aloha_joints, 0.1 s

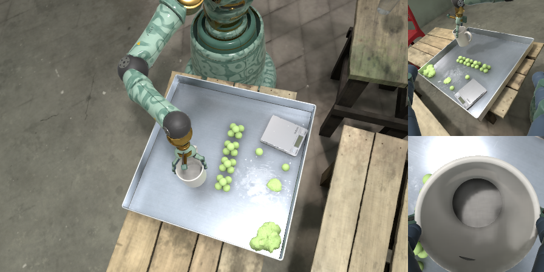R joints 77 66 -46 87 65 -85 123, 525 -392 158, 35 -12 -93, -32 -95 0, 72, tips 0 -42 97, 0 42 97. L joints 77 42 2 99 126 -100 46, 406 182 411, -1 -96 -28, -94 10 -33, 83, tips 0 50 96, 0 -49 97. Torso joints 61. Camera 801 -388 982, -39 8 -92, 45 89 -11
[1.346, 0.736, 0.034, 1.735, 2.194, -1.752, 0.800, 1.00, 0.000, 0.050, 0.096, 0.000, -0.049, 0.097, 1.342, 1.158, -0.810, 1.527, 1.129, -1.476, 2.143, 0.87, 0.000, -0.042, 0.097, 0.000, 0.042, 0.097, 0.061]

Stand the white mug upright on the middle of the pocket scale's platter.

[1.345, 0.736, 0.035, 1.735, 2.194, -1.752, 0.800, 1.00, 0.000, 0.050, 0.096, 0.000, -0.049, 0.097, 1.363, 1.110, -0.822, 1.667, 1.125, -1.543, 2.209, 0.69, 0.000, -0.006, 0.094, 0.000, -0.010, 0.085, 0.061]
